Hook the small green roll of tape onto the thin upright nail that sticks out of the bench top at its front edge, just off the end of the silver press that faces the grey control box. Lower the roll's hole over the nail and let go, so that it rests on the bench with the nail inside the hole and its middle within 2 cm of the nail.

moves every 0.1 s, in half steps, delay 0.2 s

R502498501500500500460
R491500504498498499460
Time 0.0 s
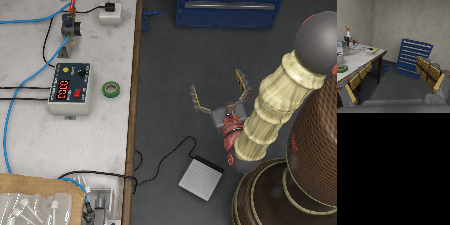C558 R544727422480507598595477521132e575619361

R474502511496492495460
R454506518490486490500
R437510523486478483500
R432512524483474481500
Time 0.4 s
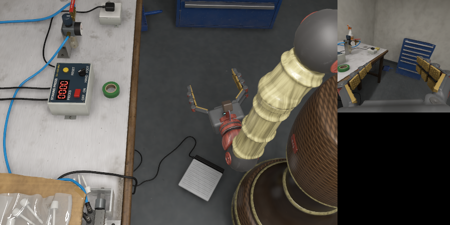C558 R539728423476511596593474526131e575618363

R433512522481470480464
R438512521481470480500
R444512519481470480500
R445512518481470480500
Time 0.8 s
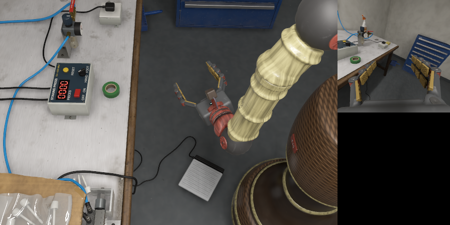C558 R526731427462524589584468544105e576613370

R447510517482470479500
R449510518482472479500
R452510517479472480500
R452510517479472480500
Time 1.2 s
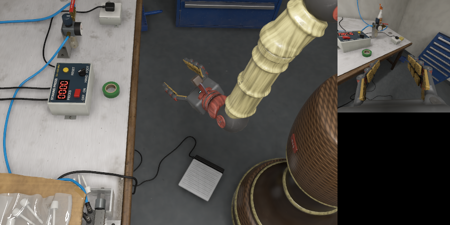C558 R515734431451541577568463563090e578606380

R455510516481470480500
R455512516482470479500
R455512516482470479500
R455512516481472480500
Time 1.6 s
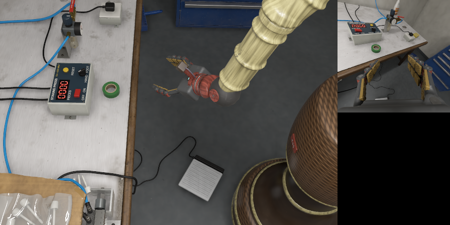C558 R505737434444557560549464580090e582600390

R456512514481472480500
R456512514481472480500
R453512515481470480500
R453516515482472479500
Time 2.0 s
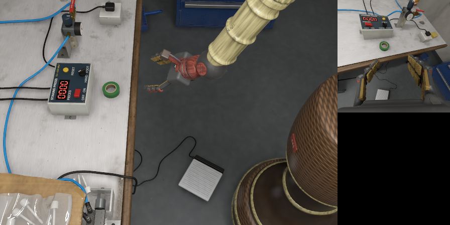C558 R496741437444572540527470591090e583598400

R453516515482472479500
R449518513481472480500
R447518514481472480500
R444522515481472480500
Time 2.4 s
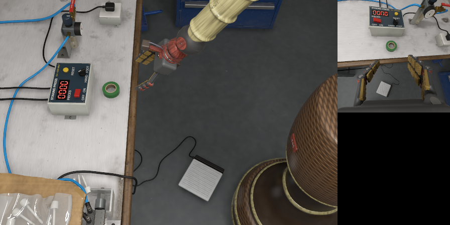C558 R485745440449584519504480598090e580600409

R439526516481472480500
R432532515484474484500
R428534515489480487500
R437532511493486492500
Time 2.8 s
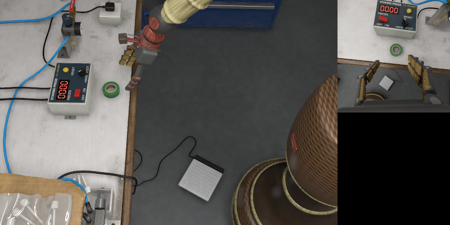C558 R471751444462592496481496598090e568613420

R452524508
R475512504
hold
hold
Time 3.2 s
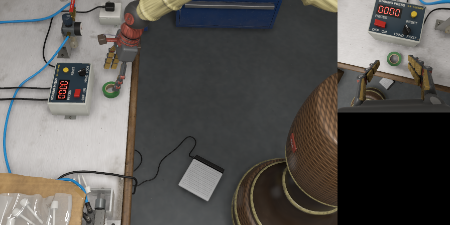C558 R460757446466594491475500597090e561625424

R502496496
hold
R501502498
R502514496
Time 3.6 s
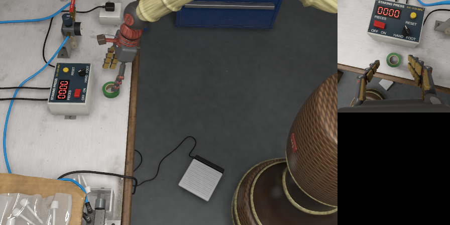C558 R460757446465593491475500597090e561625424

R502528496
R497544494
R492550493499502502500
R489544494
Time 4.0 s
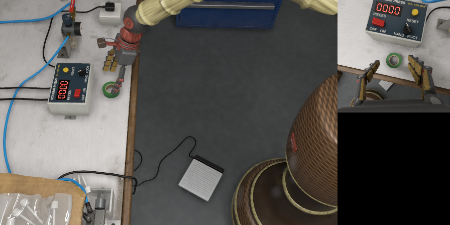C558 R460762446466593491475500597090e560627424

R491530495
R496510495
R502500496
hold
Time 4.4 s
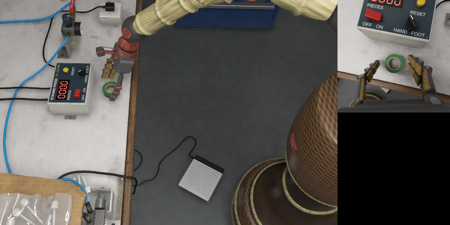C558 R457770445465593491476500597090e557635424

R503496499500500500465
hold
hold
hold
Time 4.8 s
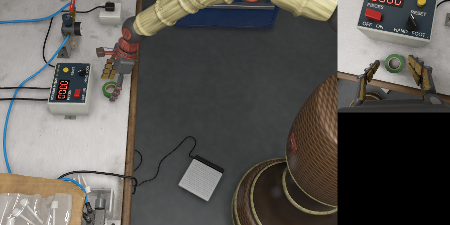C558 R458770445465593491476500597090e556636424

hold
hold
hold
hold
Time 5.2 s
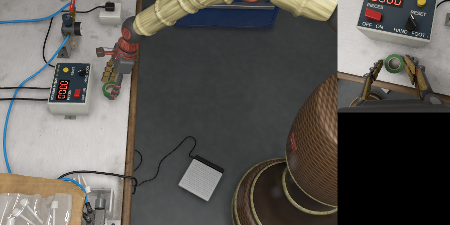C558 R458770445465593491476500597066e556636424

hold
hold
R504496497500500500495
hold
hold
R501496498
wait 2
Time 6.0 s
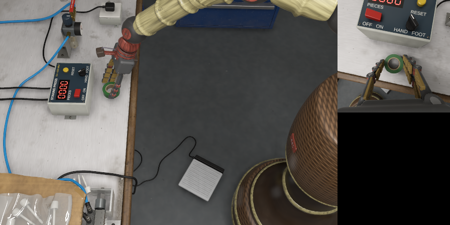C558 R458770445465593491476500597059e556635424

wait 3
R504494497
hold
R504494497
R504494497
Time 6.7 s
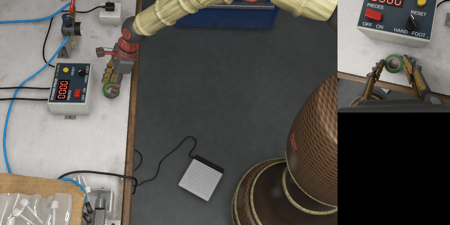C558 R458770445465593491476500597059e557635424

hold
hold
R509480496
R514462492
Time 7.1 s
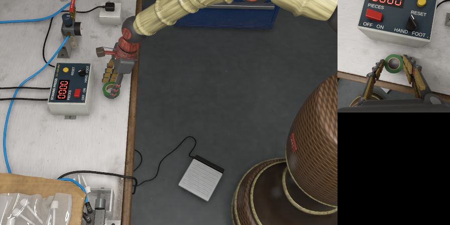C558 R458770445465593491476500597059e557635424

R518442471500498500500
R520434447500494500500
R518438421500492500500
R518448405501490498500
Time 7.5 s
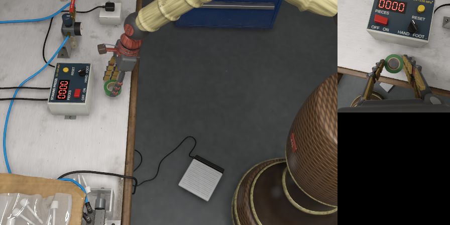C558 R461761440465593491474500597059e560625421

R516462392499488497500
R512470390499486497500
R512478390498484499500
R515482390500484500500
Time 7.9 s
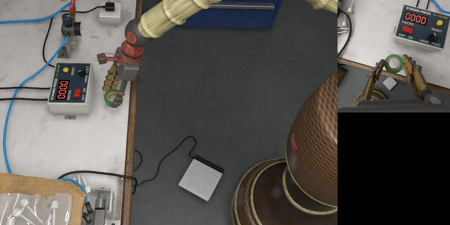C558 R463753419466593488467500594059e562616410

R515486390500484500500
R516490388500484500500
R518496389498484499500
R518500389498484499500
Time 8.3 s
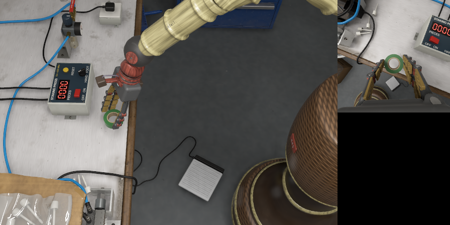C558 R465751400468594486458499591059e563613402

R517502391499486497500
R518504393500488500500
R516508399500490500500
R517510411498492499500
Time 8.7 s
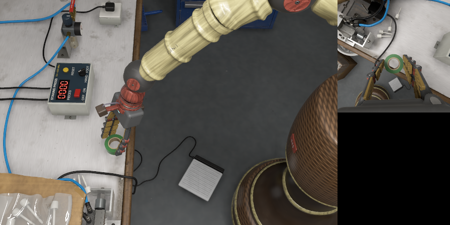C558 R468751377471594483449500586059e564611391

R512506433
R508504456
R507502479
hold
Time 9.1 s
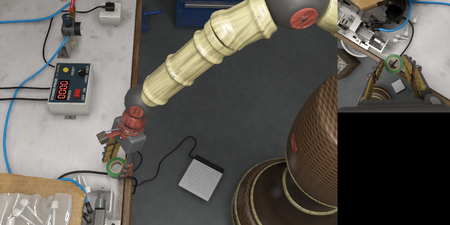C558 R471754360472594481445500584059e563612380

hold
hold
hold
R501496503
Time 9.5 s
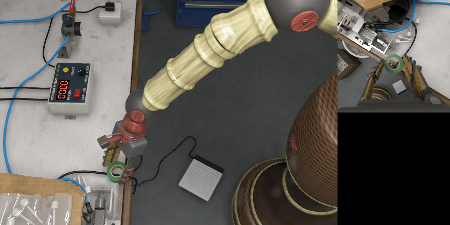C558 R471754359472594481445500584059e563612380

R502496505
hold
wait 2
R506504497
R512514491
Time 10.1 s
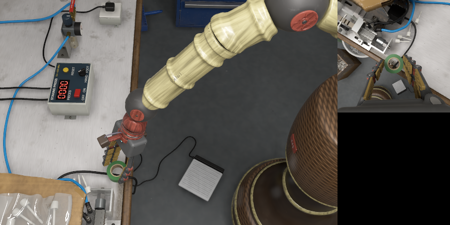C558 R471754359472594481445500584059e563612380

R517526486502500501500
R514530487
R508532489
R501530489
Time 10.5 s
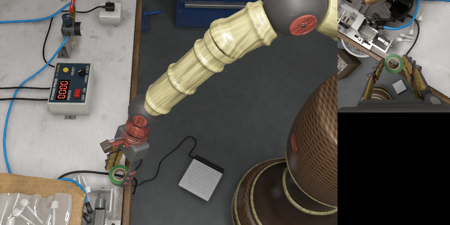C558 R473758357471594482445499584059e563614378

R498526492
R500522496
R501516498
R500512500
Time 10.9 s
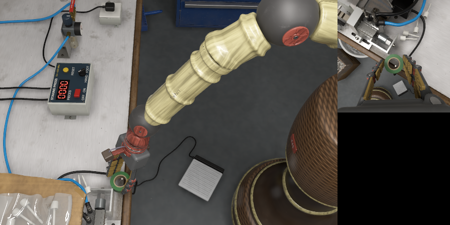C558 R473765355471594482445499584059e560618377

R499510502
R498510504
R500508504
R502508505497500501521
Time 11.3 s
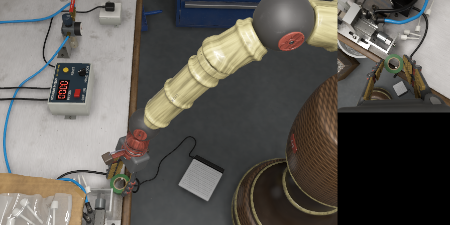C558 R473768354471594482445499584059e559621376

hold
hold
hold
hold
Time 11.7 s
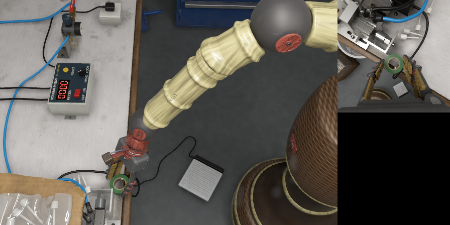C558 R472770355471594481445500584059e559622377

hold
hold
hold
R503494504
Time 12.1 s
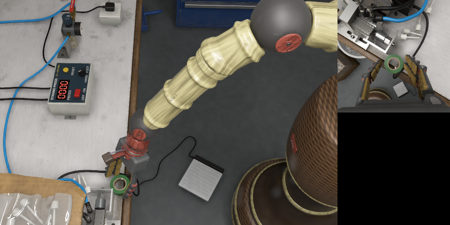C558 R472770355471594481445500584079e559623377

R508478507
R513458509
R522428514
R529412518
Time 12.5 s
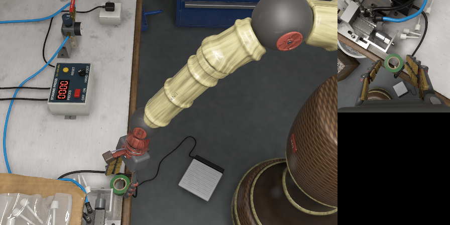C558 R473768355471594481445500584080e559622377

R531400522
R531406519501500498500
R523424517
R517446511
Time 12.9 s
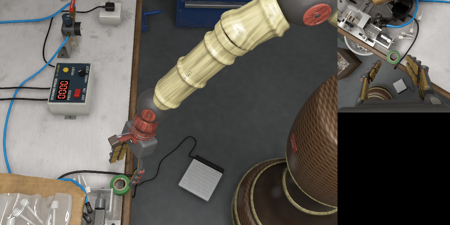C558 R478751359470594481445500584080e567608379

R510472508
hold
hold
hold
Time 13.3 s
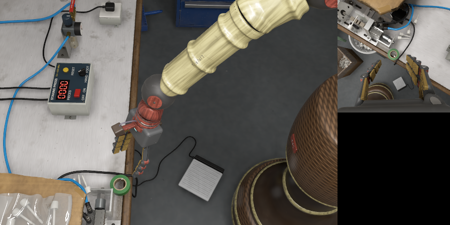C558 R481742360471594482445500584080e573600381

hold
hold
hold
hold
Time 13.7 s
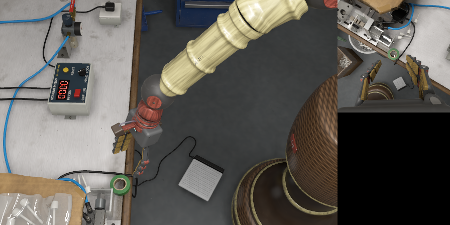C558 R481742360471594482445500584080e573600381

hold
hold
hold
hold
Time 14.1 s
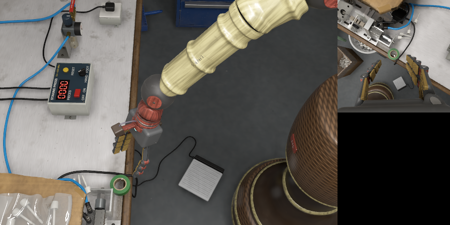C558 R481742360471594482445500584080e573600381

done
